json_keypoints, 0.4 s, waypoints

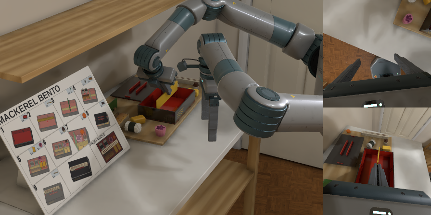R 615 -267 88, -30 -61 -73, -89 45 0, 3. L 516 84 124, 0 0 -100, 0 -100 0, 128. Base. Camera 755 1481 880, -6 -90 -44, -100 7 0
{"right": {"points": [651.4, -193.5, 175.9, 625.0, -271.6, 87.9, 604.7, -261.4, 87.9]}, "left": {"points": [516.1, 84.0, 244.2, 515.9, 10.1, 124.2, 515.9, 158.1, 124.3]}, "base": [0.0, 0.0, 0.000]}

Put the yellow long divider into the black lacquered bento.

{"right": {"points": [652.0, -193.5, 163.6, 624.0, -271.1, 75.9, 605.7, -262.0, 76.0]}, "left": {"points": [515.9, 83.0, 245.1, 515.9, 9.1, 125.1, 515.8, 157.1, 125.2]}, "base": [-0.1, 0.0, 0.000]}
